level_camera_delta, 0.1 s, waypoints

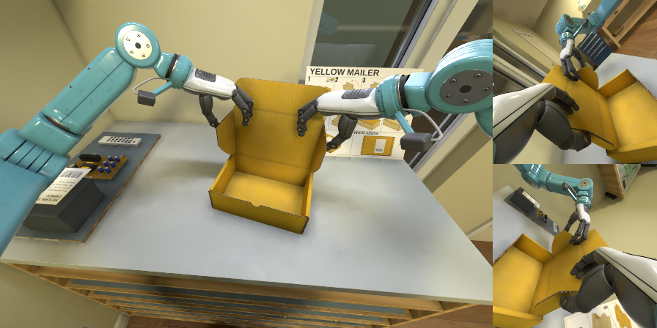R 151 235 338, -13 95 27, -76 -27 59, 47, tips 14 17 124, 21 77 125, 4 80 125. L -36 234 399, 27 95 14, -96 27 -3, 51, tips 14 -14 124, 21 -78 125, 4 -81 125. Base. Head 14 43. Camera 1314, 0 68 73, 100 0 0

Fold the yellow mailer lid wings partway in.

R488499500500502507501t501499500i500500500m500498500 L509500493496498495493t502491499i500503500m500501500 B500500500 E503499
